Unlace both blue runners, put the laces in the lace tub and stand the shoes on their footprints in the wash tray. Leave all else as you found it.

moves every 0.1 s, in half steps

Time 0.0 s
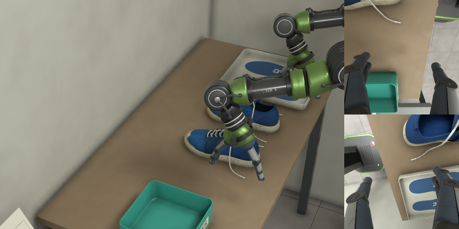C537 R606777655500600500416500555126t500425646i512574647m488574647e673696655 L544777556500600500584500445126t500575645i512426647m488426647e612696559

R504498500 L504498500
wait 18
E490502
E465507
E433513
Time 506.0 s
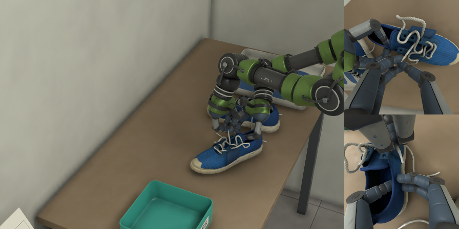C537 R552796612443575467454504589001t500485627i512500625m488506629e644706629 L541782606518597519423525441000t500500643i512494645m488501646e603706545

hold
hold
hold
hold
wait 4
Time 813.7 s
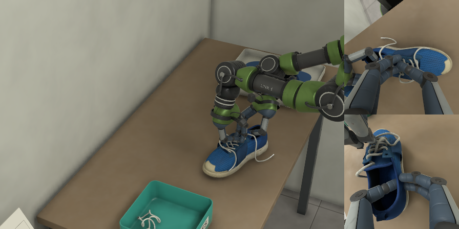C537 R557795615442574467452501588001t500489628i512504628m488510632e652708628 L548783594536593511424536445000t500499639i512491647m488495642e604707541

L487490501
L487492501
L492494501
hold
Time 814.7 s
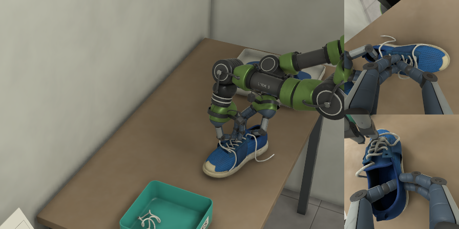C537 R557794615442574467452501588001t500489628i512504628m488510632e652708628 L546782595536593511424536446000t500501640i512487647m488489645e602707542

Li500492500
hold
Lm500498500
hold
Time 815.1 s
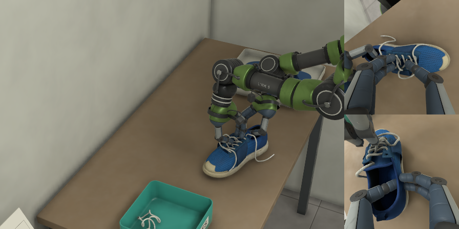C537 R557794615442574467452501588001t500489628i512504628m488510632e652708628 L546782595536593511424536446020t500516646i512479647m488479647e602707542

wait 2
L509498500513494494500
L516498502527490486500
L521498504534486483500
L521502504534488483500
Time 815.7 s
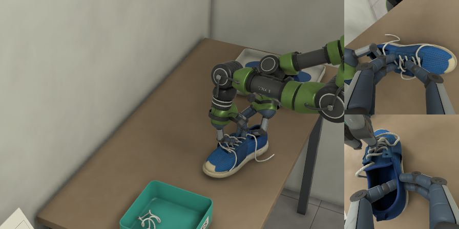C537 R557794615442574467452501588001t500489628i512504628m488510632e652708628 L548781595540589522429545447020t500516646i512479647m488479647e604708539

L518508505524492489500
L512516503
L511518504505498498500
L506516504
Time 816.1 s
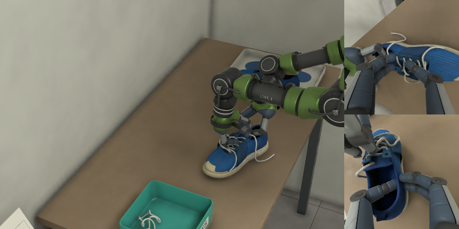C537 R557794615442574467452501588001t500489628i512504628m488510632e652708628 L550783596543584532433554449020t500515645i512479647m488479647e605708537

L506512504
Lt500502501
Lt500504502
Lt500506503
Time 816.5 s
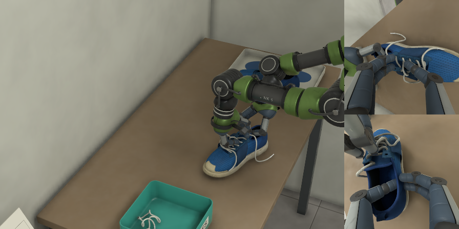C537 R557795615442574468452501588001t500489628i512504628m488510632e652708628 L550784596543584533433554449018t500514644i512479647m488479647e605708537

Lt500508504
Lt500510504
Lt500512505
Lt500513504
Lt500514504
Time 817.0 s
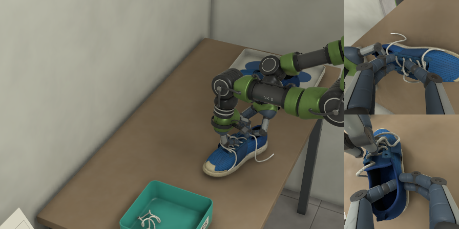C537 R558795615441574468452500588001t500489628i512504628m488510632e652708628 L550783597543584533433554449019t500515646i512479647m488479647e605708537

Lt500515503
Lt500515502
L503510501
Lt500513501
hold
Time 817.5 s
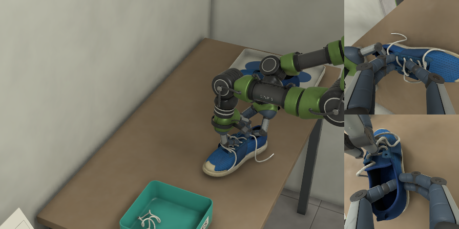C537 R558795615441574468452500588001t500489628i512504628m488510632e652708628 L551783597543584533433554449021t500517645i512479647m488479647e605708537

Lt500511503
Lt500510504
Lt500508505
Lt500505505
Lt500504505
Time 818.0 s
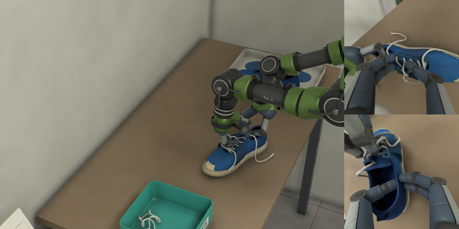C537 R557795615441574468452500588001t500489628i512504628m488510632e652708628 L550783597543584533433554449020t500516646i512479647m488479647e605708537

Lt500505504
L506508504t500507503
L510508507t500509501
L512508508t500510499
